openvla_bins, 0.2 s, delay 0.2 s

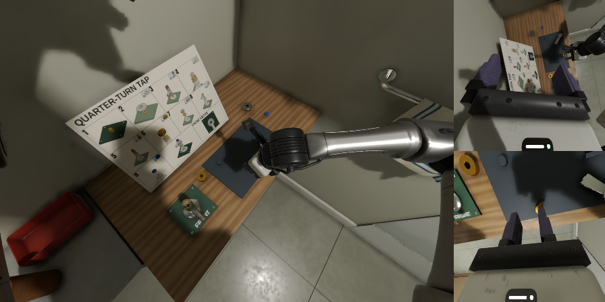R 83 39 509, -25 24 94, 70 -62 35, 31. L -132 -235 188, 50 -12 86, 49 86 -16, 94. Base. Head -4 62. Camera 572, 0 -48 -88

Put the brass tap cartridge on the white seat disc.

130 129 131 128 128 127 85 128 128 128 128 128 128 255 128 128 128 128 128
